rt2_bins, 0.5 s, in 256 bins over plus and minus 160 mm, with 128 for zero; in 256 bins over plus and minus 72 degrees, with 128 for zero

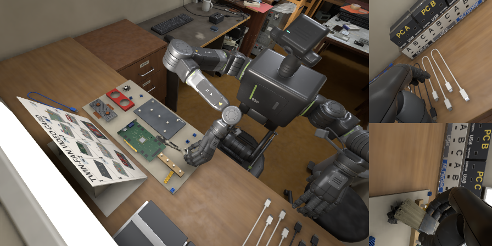R 537 -91 878, 39 -60 -70, 76 64 -11, 33, tips 15 22 124, 21 71 125, 4 70 125, -12 67 121, -28 68 109. L 420 282 958, 0 0 -100, -100 0 0, 96, tips 15 12 123, 21 -106 124, 4 -106 125, -13 -107 122, -28 -104 102. Base. Camera 829 60 1531, -48 -33 -81, -66 75 9

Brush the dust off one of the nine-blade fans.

0 120 121 129 135 119 128 209 128 128 128 128 128 128 128 128 128 128 128 128 128 128 128 128 128 128 128 128 128 0 128 128 128 128 128 128 128 128 128 128 128 128 128 128 128 128 128 128
